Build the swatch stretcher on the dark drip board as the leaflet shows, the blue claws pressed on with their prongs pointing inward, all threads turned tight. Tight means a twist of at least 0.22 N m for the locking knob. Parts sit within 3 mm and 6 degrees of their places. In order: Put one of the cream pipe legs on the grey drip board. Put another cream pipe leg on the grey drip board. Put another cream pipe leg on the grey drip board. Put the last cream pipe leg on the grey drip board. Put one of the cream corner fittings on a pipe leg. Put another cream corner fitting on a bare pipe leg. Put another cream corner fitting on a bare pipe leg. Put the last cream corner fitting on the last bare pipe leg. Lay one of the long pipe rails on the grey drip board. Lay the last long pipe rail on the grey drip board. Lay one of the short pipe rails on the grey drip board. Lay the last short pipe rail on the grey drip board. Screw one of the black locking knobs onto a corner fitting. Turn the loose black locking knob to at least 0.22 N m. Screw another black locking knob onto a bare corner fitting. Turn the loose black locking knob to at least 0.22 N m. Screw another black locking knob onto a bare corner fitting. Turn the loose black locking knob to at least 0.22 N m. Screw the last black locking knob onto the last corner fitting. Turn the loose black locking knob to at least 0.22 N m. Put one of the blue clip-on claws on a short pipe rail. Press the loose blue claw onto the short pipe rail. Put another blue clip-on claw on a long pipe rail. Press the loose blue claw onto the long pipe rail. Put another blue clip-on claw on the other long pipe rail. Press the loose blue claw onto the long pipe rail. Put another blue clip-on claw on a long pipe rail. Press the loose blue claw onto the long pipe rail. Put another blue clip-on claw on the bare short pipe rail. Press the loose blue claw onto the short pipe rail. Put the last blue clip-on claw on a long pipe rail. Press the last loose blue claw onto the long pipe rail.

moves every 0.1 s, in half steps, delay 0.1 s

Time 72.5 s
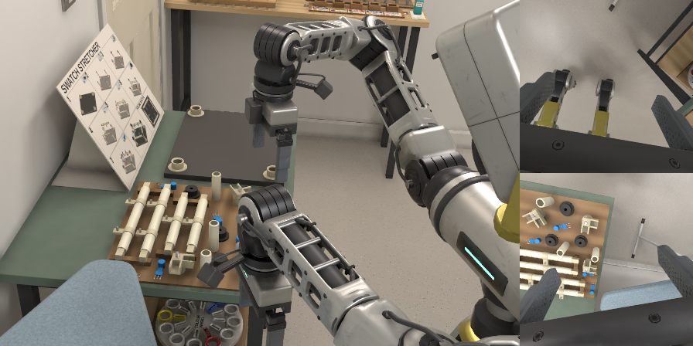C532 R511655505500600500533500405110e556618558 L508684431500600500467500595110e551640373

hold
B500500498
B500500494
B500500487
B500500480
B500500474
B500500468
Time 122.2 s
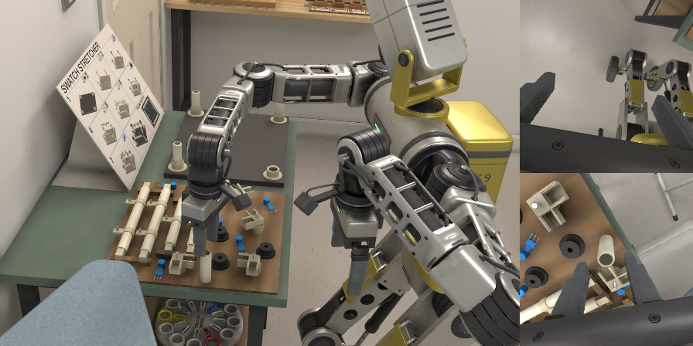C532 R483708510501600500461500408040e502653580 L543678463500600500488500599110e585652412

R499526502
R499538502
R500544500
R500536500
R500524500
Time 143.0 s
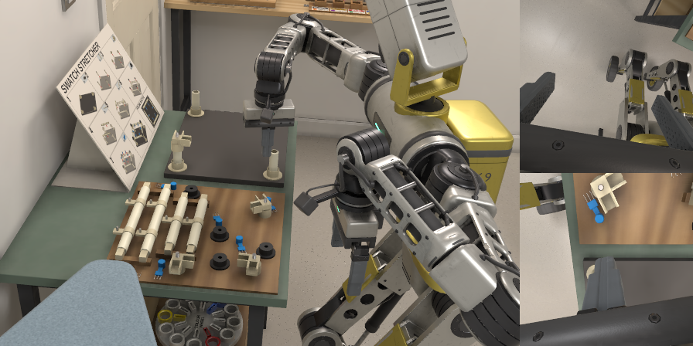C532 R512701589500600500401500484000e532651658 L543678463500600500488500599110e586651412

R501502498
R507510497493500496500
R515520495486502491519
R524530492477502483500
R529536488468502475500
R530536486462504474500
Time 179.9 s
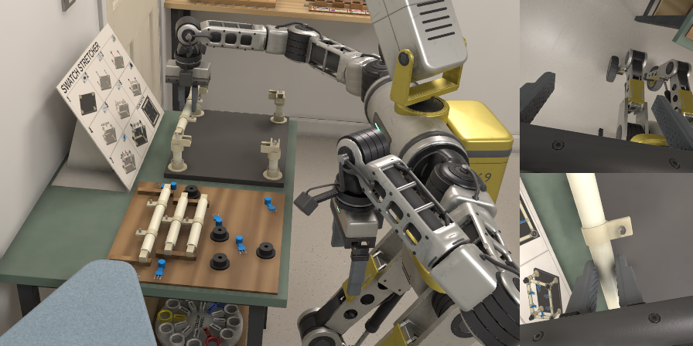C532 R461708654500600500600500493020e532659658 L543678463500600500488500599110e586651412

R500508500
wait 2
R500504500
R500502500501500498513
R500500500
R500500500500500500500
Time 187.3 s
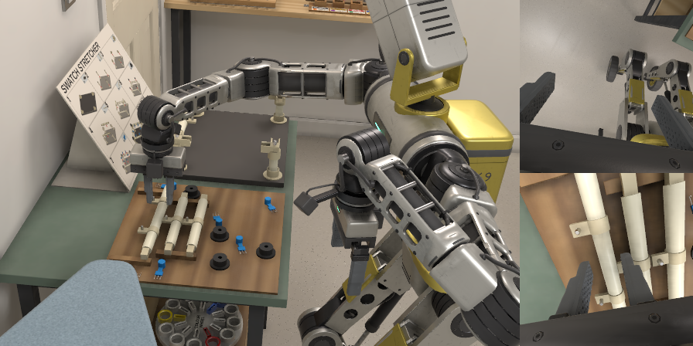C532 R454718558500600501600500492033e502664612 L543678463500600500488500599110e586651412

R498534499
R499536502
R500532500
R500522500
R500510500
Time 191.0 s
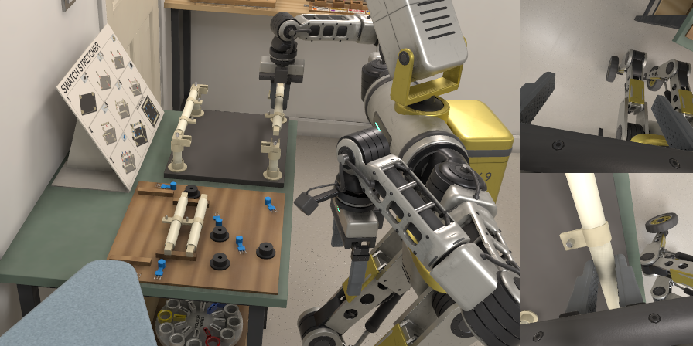C532 R520700649499600499600500493020e590651669 L543678463500600500488500599110e586651412

hold
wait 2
R499508497496502500500
R500516496493502500500
R499520497
R500516500496500500500
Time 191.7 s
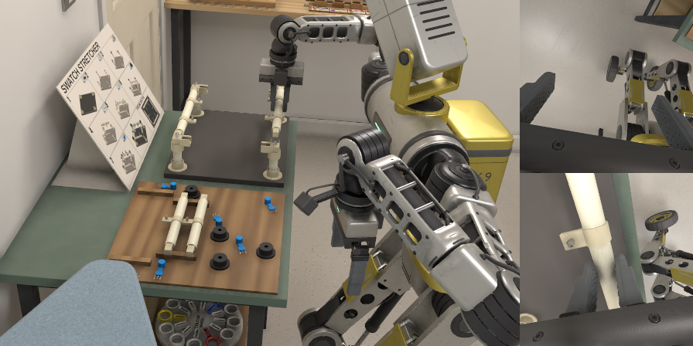C532 R520703649499600496600500492020e591651669 L543678463500600500488500599110e586651412

R501512503
R500508504
R501506503
R499504502503500499500
R500506500
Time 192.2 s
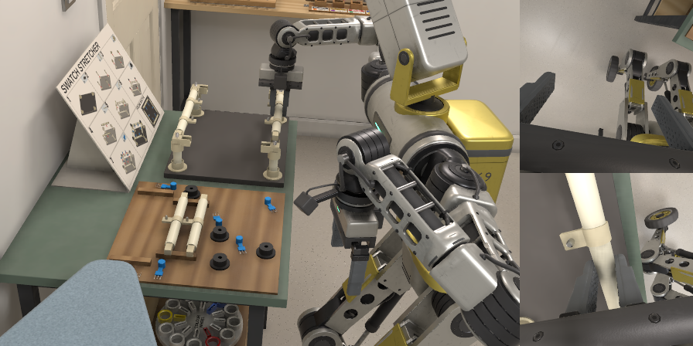C532 R520706650500600495600500492020e591651669 L543678463500600500488500599110e586651412

R500508500504500500500
R501510498504500500500
R501512498504500500500
R500510500
R500506500
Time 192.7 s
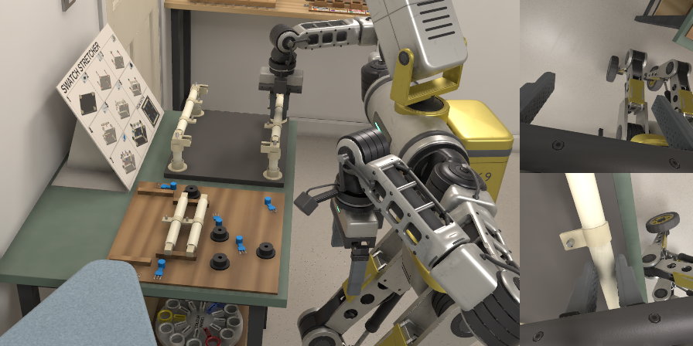C532 R520708650500600499600500492020e590651669 L543678463500600500488500599110e586651412

hold
hold
hold
R500500500500500500513
hold
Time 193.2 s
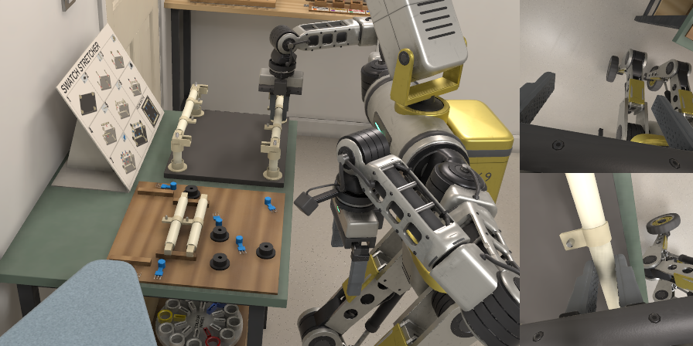C532 R520708650500600499600500492033e590651669 L543678463500600500488500599110e586651412

hold
hold
R500496500
R500476500
R496452495e492510502
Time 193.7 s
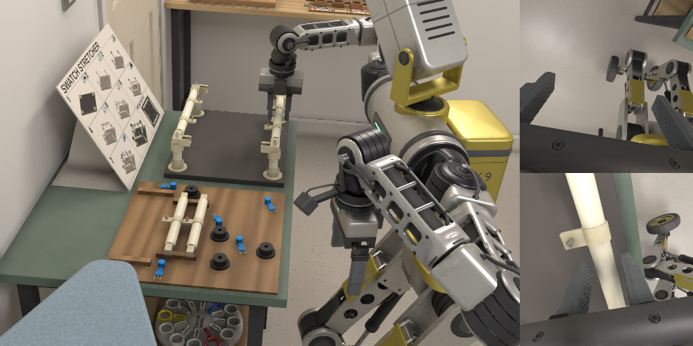C532 R521706649500600499600500492033e590651669 L543678463500600500488500599110e586651412

R483436468
R465438435
R449468409
R442500393501500498500
R439518386
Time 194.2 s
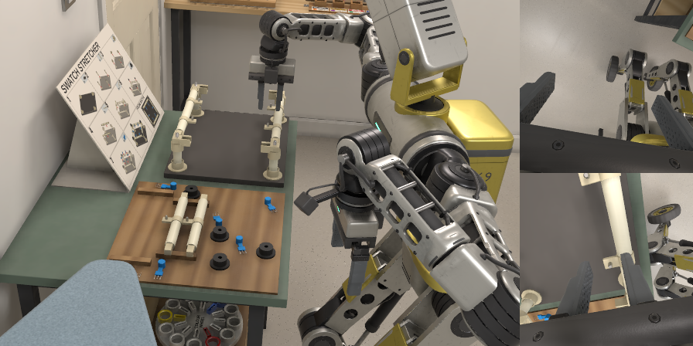C532 R511696631500600500600500492033e570653671 L543678463500600500488500599110e586651412

R439522386
R438524388
R439524386
R439524386e380516439
R439524386e389512428
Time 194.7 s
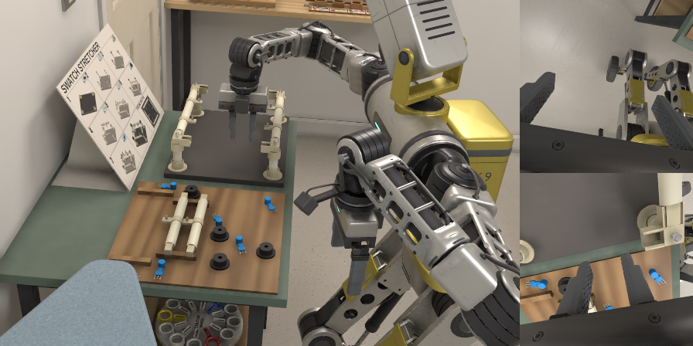C532 R494702601501600500600499492033e535659660 L543678463500600500488500599110e586651412

R438522388e397512416
R439522386500498500500
R439522386
R438522388
R438524388
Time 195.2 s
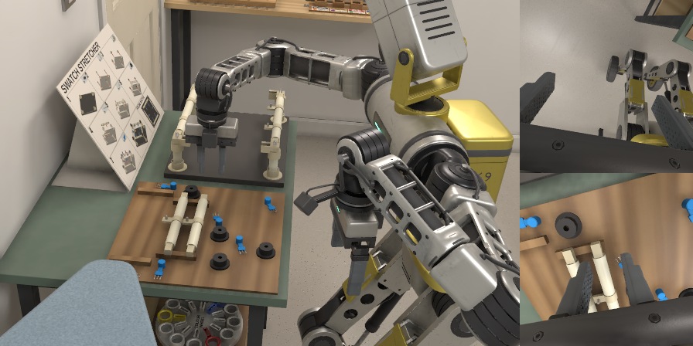C532 R478708571501600500600499493033e510662634 L543678463500600500488500599110e586651412

R438524388
R443524395
R449526409
R463528439
R479528470
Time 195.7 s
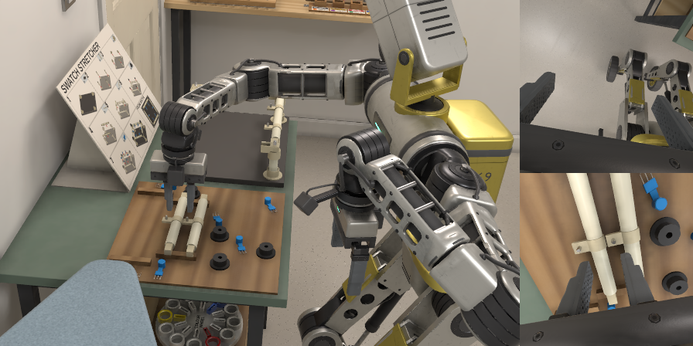C532 R465715545501600500600499493033e501665607 L543678462500600500488500599110e586651412

R491518492
hold
hold
hold
R500510504
R498522506
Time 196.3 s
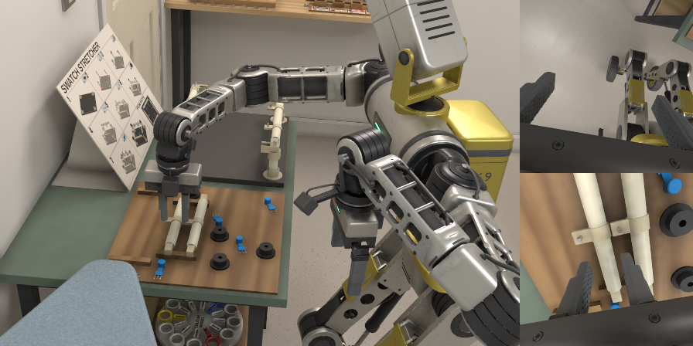C532 R464718544500600500600500493033e501666606 L543678463500600500488500599110e586651412

R498532503502500501500
R499534502
R500530500
R500522500
hold
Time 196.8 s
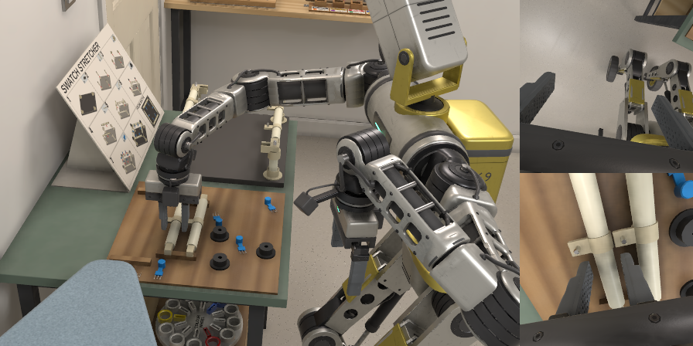C532 R463726545500600501600500493033e502669606 L543678463500600500488500599110e586651412

R500504500
R500502500500500500467
hold
hold
hold
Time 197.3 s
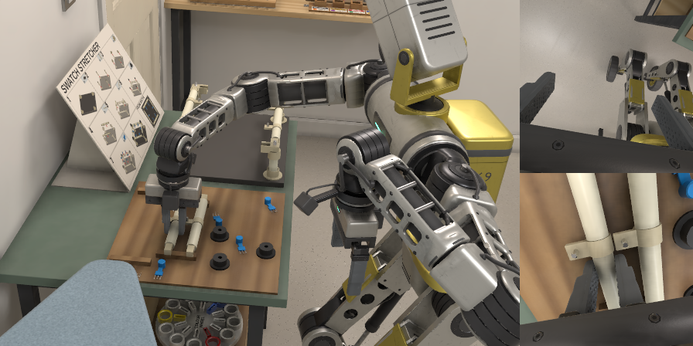C532 R463726545500600501600500493020e502670606 L543678463500600500488500599110e586651412

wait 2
R500476500
R501450503
R502418511500498500500
R509402527500496500500
R522414559500488500500
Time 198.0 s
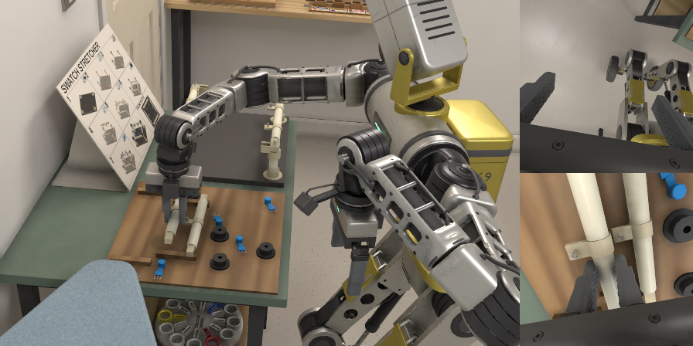C532 R464714546500600500600500494020e501663609 L543678463500600500488500599110e586651412

R539442588500478500500
R550468605501472498500
R554484610501468498500
R557494612501464498500
R558498610499462497500
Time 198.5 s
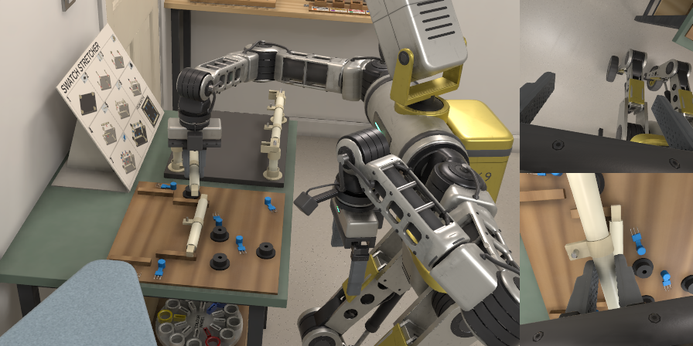C532 R475702571499600500599501517020e511660636 L543678463500600500488500599110e586651412

R557498612501458498500
R554496612501456498500
R551494615501454498500
R545494616501452498500
R538494619500452500500
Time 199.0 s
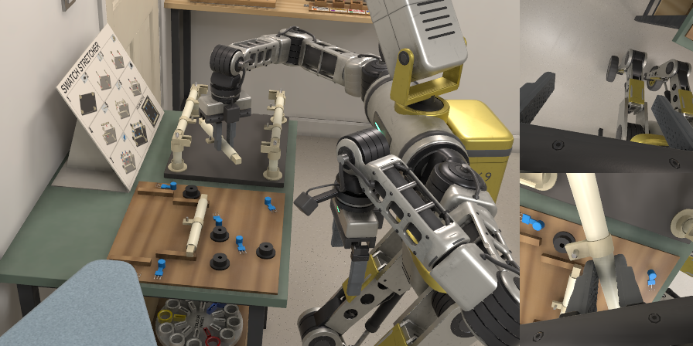C532 R490700601500600500584500554020e535658660 L543678463500600500488500599110e586651412

R534494618500450500500
R526494620500450500500
R519494620503450499500
R512494623503452499500
R508492623502454501500
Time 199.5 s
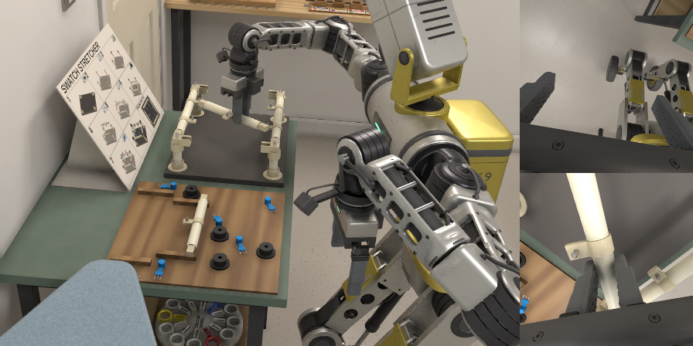C532 R497699633500600500552500585020e560655670 L543678463500600500488500599110e586651412

R503492623500456500500
R500494623500458500500
R500494623502462501500e521500504
R501494621502466501500e514504504
R505498612502474501500
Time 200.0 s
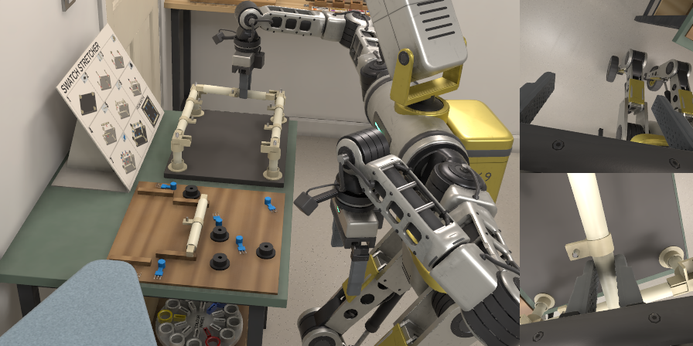C532 R498697666500600499518501598020e569654671 L543678463500600500488500599110e586651412

R507504597502482501500
R506512565
R502518534
R500514512503498499500
hold
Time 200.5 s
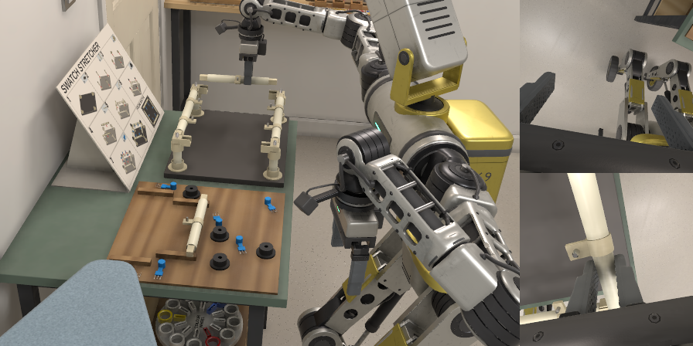C532 R499700685500600500507500600020e570653671 L543678463500600500488500599110e586651412

hold
hold
hold
hold
R499500497
hold
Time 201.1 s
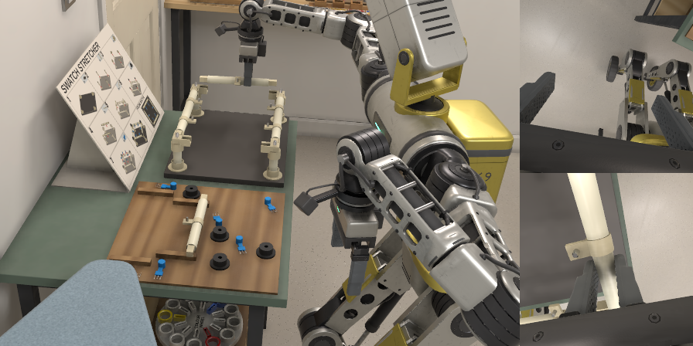C532 R499700685500600501506499600020e570653671 L543678463500600500488500599110e586651412

hold
hold
R497508501506500506500
R496518502511500512500
R499520502510502511500
R500516500503502507500
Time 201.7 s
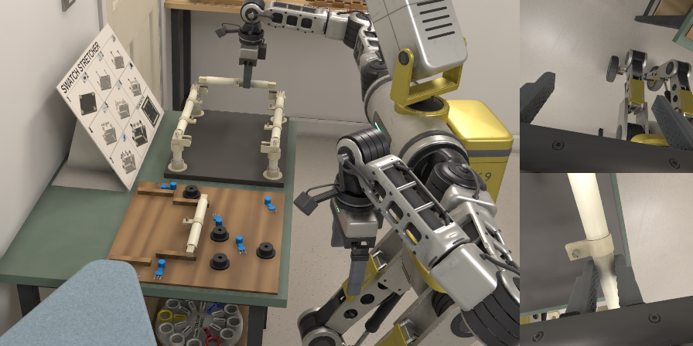C532 R499702685495600506507495600020e573653671 L543678463500600500488500599110e586651412

R503512499501500503500
R504510500
R504506500
R503504499498500499500
R500506500499500497500
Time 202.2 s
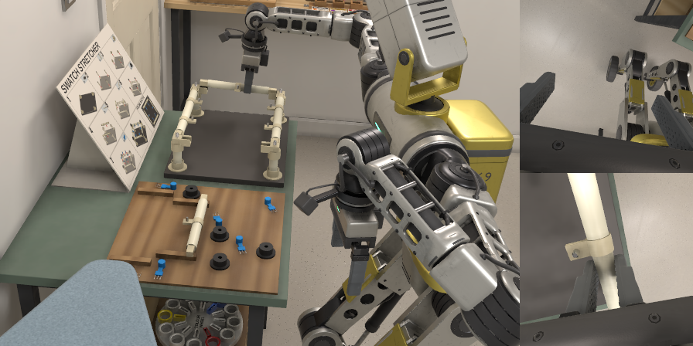C532 R500705685493600506507494600020e575652671 L543678463500600500488500599110e586651412

R500508500500500496500
R500510500500500493500
R500512500
R500510500499500497500
R500506500
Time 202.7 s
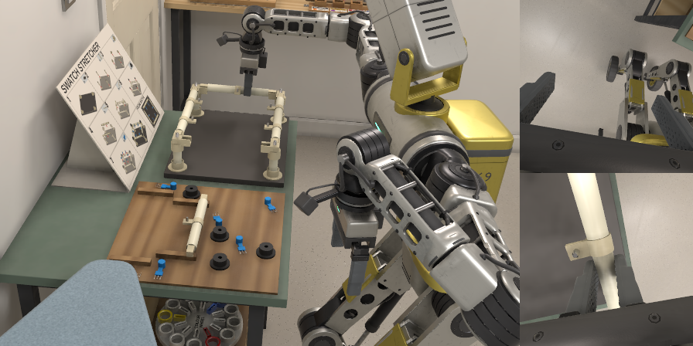C532 R499708685497600506507494600020e572653671 L543678463500600500488500599110e586651412

hold
R500504500
hold
hold
R500502500
R500500500500500500513
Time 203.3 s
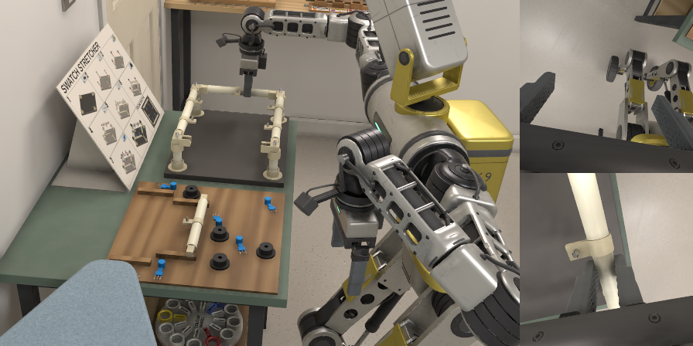C532 R499708685497600506507494600020e572653671 L543678463500600500488500599110e586651412

hold
hold
hold
R500496500
R500476500
R499452494
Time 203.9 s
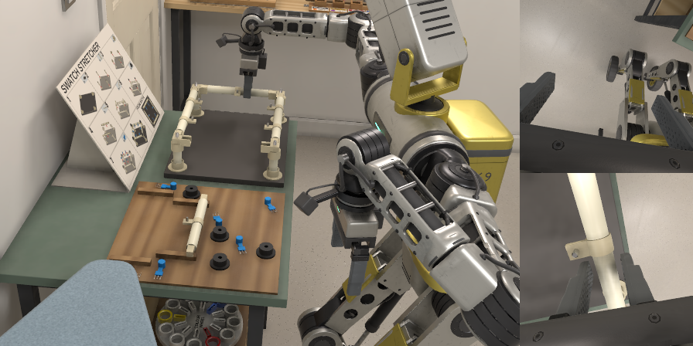C532 R499707685497600506507494600033e572653671 L543678463500600500488500599110e586651412

R493436467500494500500
R488436433499486497500
R481464403499476497500
R478496385499468497500
R476516376499462497500
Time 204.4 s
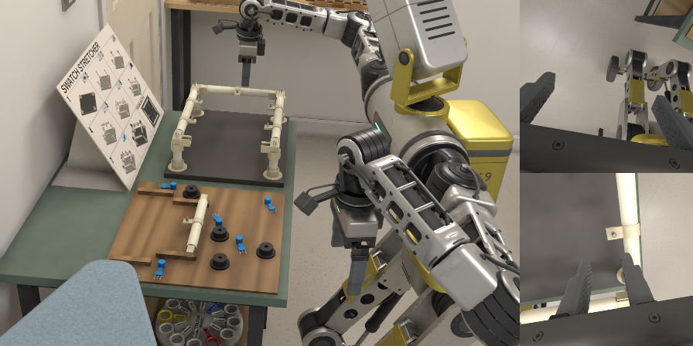C532 R496695666498600506490494599033e567653671 L543678463500600500488500599110e586651412

R476520376498456496500
R476520376498450496500
R479520376498448496500
R479520376498446496500e429510481 Le500502500
R478520377497444498500
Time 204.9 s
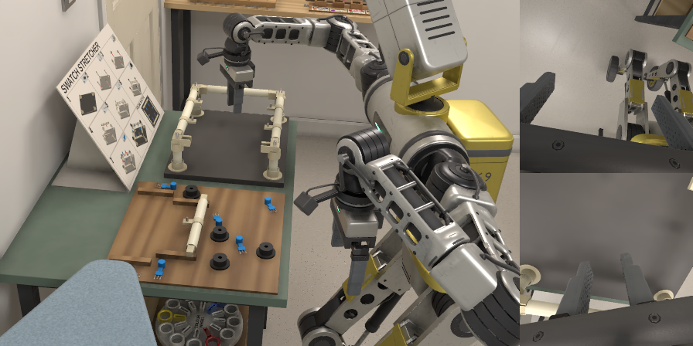C532 R490700636499600504452496587033e551656668 L543678463500600500488500599110e586651412

R476520376497444498500
R478522377497444498500
R478520377498446499500
R478520377498448499500
R476520376497450498500e416510431
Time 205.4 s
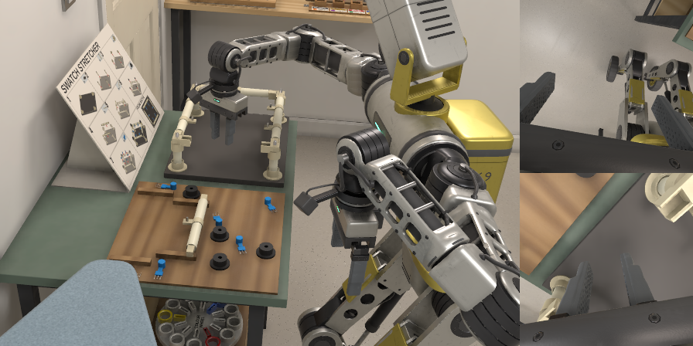C532 R484706599499600502412499548033e528661655 L543678463500600500488500599110e586651412

R476520376497452498500
R475520378497456501500
R477522379497462501500
R481522388497470501500
R484524402499478502500
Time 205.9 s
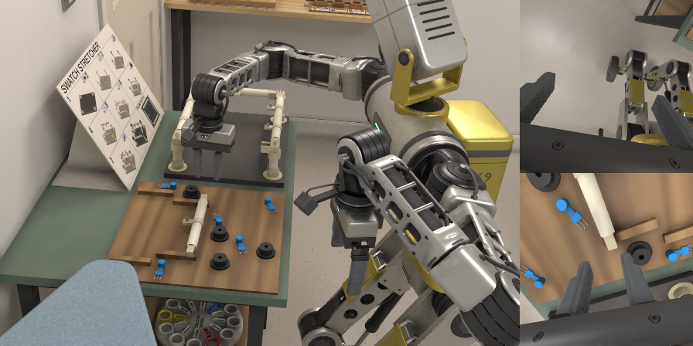C532 R478711570500600500401500514033e509664632 L543678463500600500488500599110e585651412

R489526434500488500500
R494526468
R496516491
hold
R500500500
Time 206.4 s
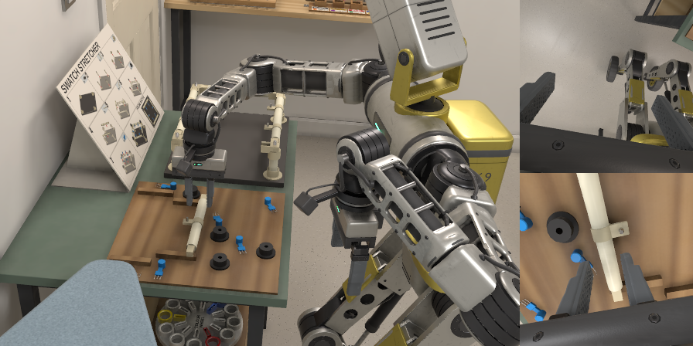C532 R476716558500600500400500506033e505666623 L543678463500600500488500599110e585651412

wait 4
R501500503
hold
hold
hold
R500512500
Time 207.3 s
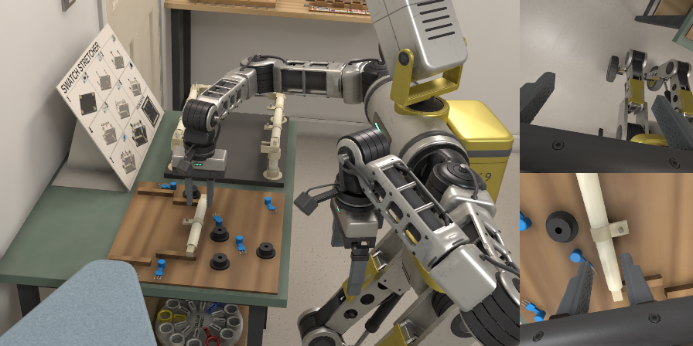C532 R476716558500600500400500507033e506666624 L543678463500600500488500599110e585651412

R498524499
R498536499
R500538500
R500532500
R500522500
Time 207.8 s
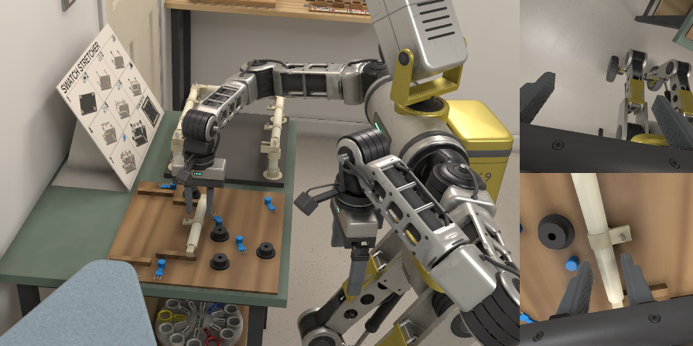C532 R476724558500600500400500507033e506670623 L543678463500600500488500599110e585651412

R500512500
R500506500
hold
hold
R500500500500500500467
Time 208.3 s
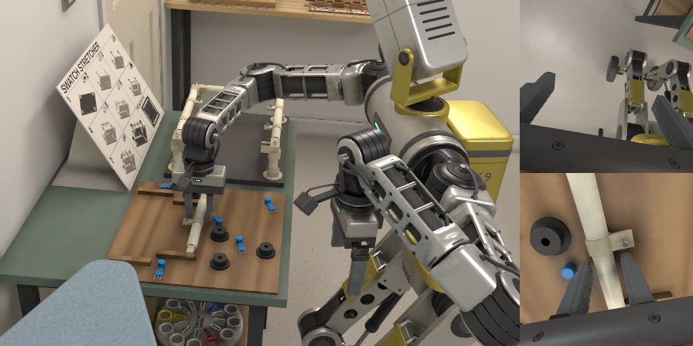C532 R476726558500600500400500507033e506671623 L543678463500600500488500599110e585651412

hold
hold
hold
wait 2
R503478507500502500500
R508456521500510500500
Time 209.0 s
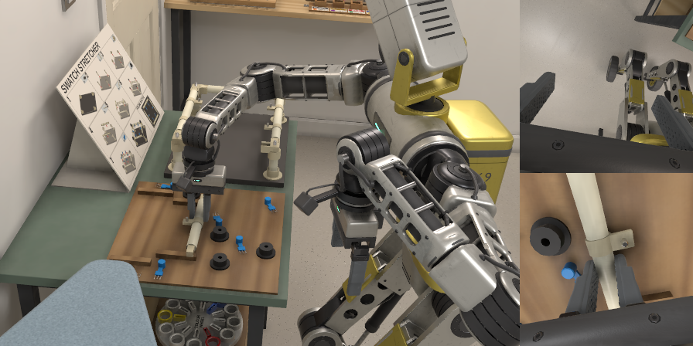C532 R476726558500600500400500507020e506670624 L543678463500600500488500599110e585652412

R517444551500536500500
R528444579500564500500
R534448592500582500500
R534454592500590500500
R532460589501594498500
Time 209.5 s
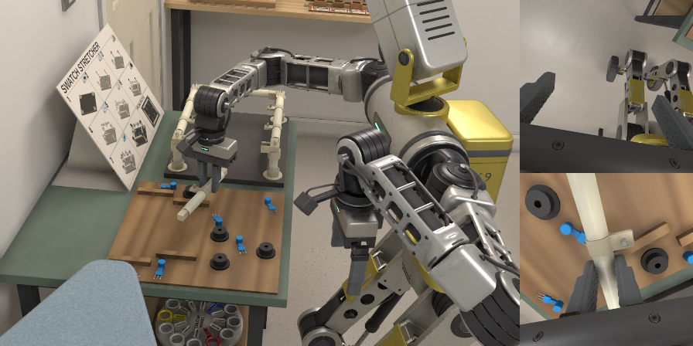C532 R483711578499600500420500561020e516665642 L543678463500600500488500599110e586652412

R530462587501594498500
R532462589500592500500
R532460591500590500500
R533464587499576497500
R529472578499560497500
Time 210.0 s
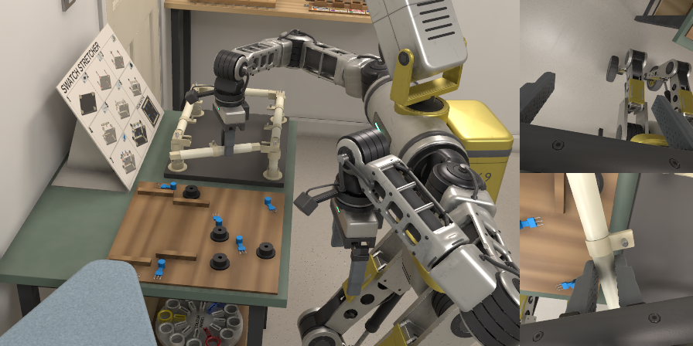C532 R492700602500600499490501599020e534660659 L543678463500600500488500599110e586652412

R520490555500536500500
R511506531502514501500
R504510512501504498500
hold
R500502500500500500500
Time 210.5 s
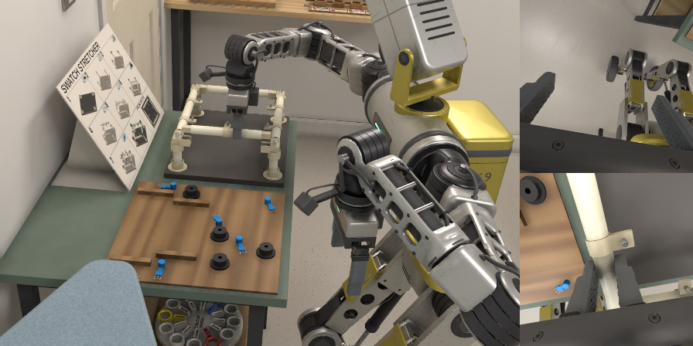C532 R495700610500600500507500600020e541659663 L543678463500600500488500599110e586651412

R500500500
R499502502
R497508501501500506500
R494516501502498508500
R496518500502498508500
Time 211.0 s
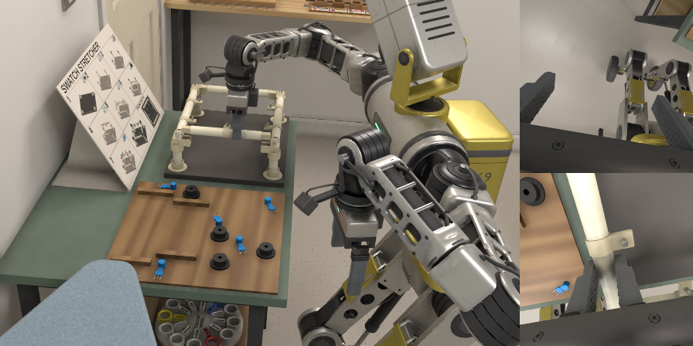C532 R494702610498600500507500600020e542659664 L543678463500600500488500599110e585651412

R497518501501500506500
R503514499
R507508500
R506506499
R500506500498500499500
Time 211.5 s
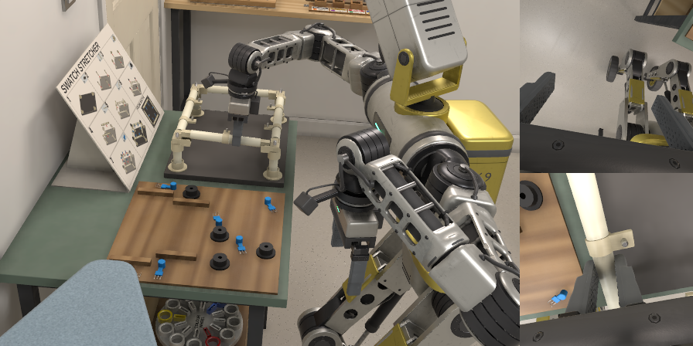C532 R495705610495600501506499600020e543659664 L543678463500600500488500599110e585651412

R500506500498500496500
R500508500499500494500
R500510500502500494500
R500510500500500496500
R500508500499500497500
